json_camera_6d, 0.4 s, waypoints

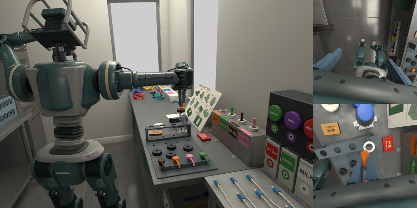R 160 -21 1263, 5 96 28, 98 -9 16, 11. L -539 -216 1219, 5 96 28, 100 -3 -9, 110. Base. Camera 595, -5 -96 -28
{"right": {"position": [0.160, -0.021, 1.263], "rotation": [-0.181, -0.264, 0.947, 0.982, -0.094, 0.162], "gripper": 0.011}, "left": {"position": [-0.539, -0.216, 1.219], "rotation": [0.078, -0.283, 0.956, 0.996, -0.025, -0.089], "gripper": 0.110}, "base": [0.000, 0.000, 0.000]}

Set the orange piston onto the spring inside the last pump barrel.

{"right": {"position": [0.176, -0.004, 1.279], "rotation": [-0.184, -0.264, 0.947, 0.982, -0.095, 0.164], "gripper": 0.008}, "left": {"position": [-0.539, -0.216, 1.219], "rotation": [0.078, -0.282, 0.956, 0.996, -0.025, -0.088], "gripper": 0.110}, "base": [0.000, 0.000, 0.000]}
